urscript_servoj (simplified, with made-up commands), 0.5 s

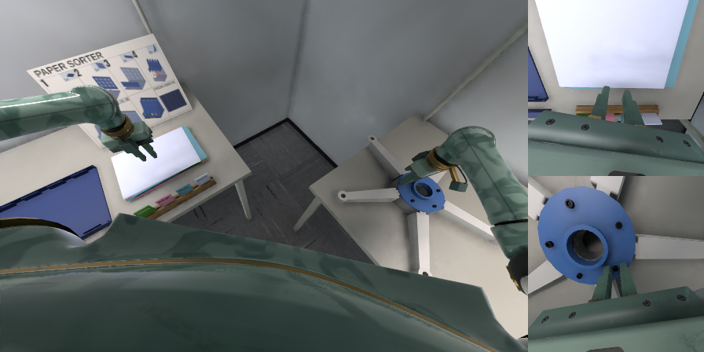R joints 34 45 -28 78 86 -110 -164, 474 -426 66, 0 -1 -100, -49 87 0, 16. L joints 68 82 -87 107 102 -80 -98, 366 454 128, 0 0 -100, 53 -85 0, 24. Torso joints 380. Base. Camera 114 12 617, 45 9 -89, 19 -98 0
right: servoj([0.5926, 0.7820, -0.4800, 1.3568, 1.4986, -1.9267, -2.8606])
right: rq_move(219)
left: servoj([1.1851, 1.4368, -1.5229, 1.8663, 1.7739, -1.4022, -1.7169])
left: rq_move(199)
set_torso([0.380])
set_base([0.000, 0.000, 0.0000])

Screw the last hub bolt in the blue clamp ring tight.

right: servoj([0.5930, 0.7787, -0.4772, 1.3521, 1.4962, -1.9279, -2.6437])
right: rq_move(255)
set_base([0.000, 0.000, 0.0001])
